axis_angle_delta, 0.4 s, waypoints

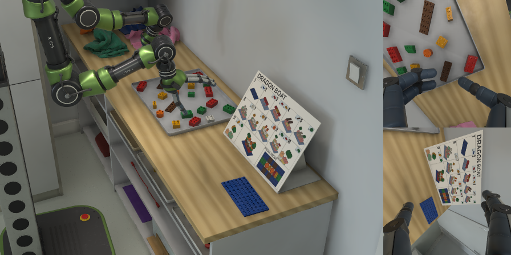R 565 -268 1065, 74 -6 -67, 67 -5 74, 126, tips 0 -75 146, 12 74 147, -12 74 147. L 570 318 911, 12 -6 -99, -87 48 -13, 36, tips 0 27 130, 12 -26 131, -12 -26 131. Base. Camera -15 -1898 2106, 27 78 -56, 95 -32 0

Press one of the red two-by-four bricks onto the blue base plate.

right position: -0.3 0.0 0.6; rotation: -0.30 -0.95 -0.11 1.0; index: 0.0 0.0 0.0; middle: 0.0 0.0 0.0
left position: -5.5 3.5 -3.6; rotation: 0.33 0.71 -0.62 10.0; gripper: 2.6; thumb: 0.0 -0.6 -0.1; index: 0.0 0.4 -0.1; middle: 0.0 0.4 -0.1
